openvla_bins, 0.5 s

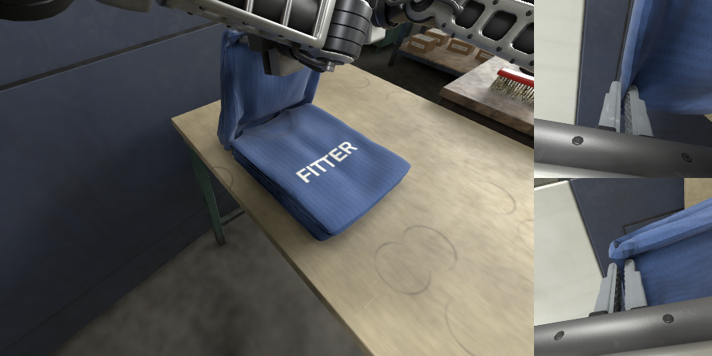R 127 -346 522, -57 -41 71, 16 80 58, 7. L -37 -254 442, -58 -40 71, 17 80 58, 7. Base. Head 0 49. Camera 1255, 0 -66 -75

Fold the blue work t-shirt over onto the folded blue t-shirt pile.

145 162 130 116 133 122 15 146 162 130 116 134 123 15 128 128 128 128 128
